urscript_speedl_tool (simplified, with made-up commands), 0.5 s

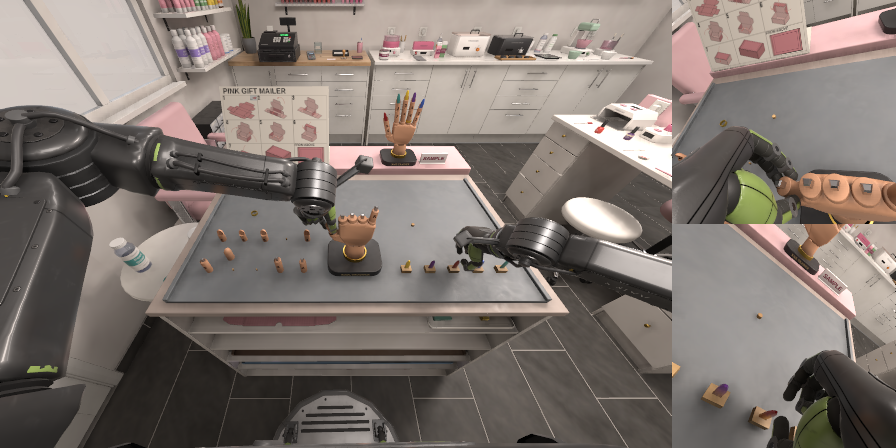R 325 481 340, 0 100 -1, 9 1 100, 8, tips 17 30 106, 18 64 108, 6 43 74, -10 40 66, -21 39 60. L -15 399 381, 28 96 3, 48 -11 -87, 11, tips 15 -32 124, 24 -59 125, 6 -58 125, -10 -43 56, -22 -42 51. Base. Head -1 46. Camera 543, 0 72 70, 100 0 0

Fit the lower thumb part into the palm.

right: speedl(in_tool([0.000, 0.001, 0.000, 0.00, 0.00, 0.00]), a=5)
right: rq_move(232)
right: set_thumb([0.000, 0.000, 0.000])
right: set_index([0.000, 0.000, 0.000])
right: set_middle([0.000, 0.000, 0.000])
right: set_ring([0.000, 0.000, 0.000])
right: set_little([0.000, 0.000, 0.000])
left: speedl(in_tool([0.000, 0.000, -0.013, 0.00, 0.00, -0.01]), a=5)
left: rq_move(255)
left: set_thumb([0.005, -0.021, -0.011])
left: set_index([0.000, 0.005, -0.003])
left: set_middle([-0.002, 0.011, -0.007])
left: set_ring([0.000, 0.000, 0.000])
left: set_little([0.000, 0.000, 0.000])
set_base([0.000, 0.000, 0.000])
set_head([0.00, 0.00])
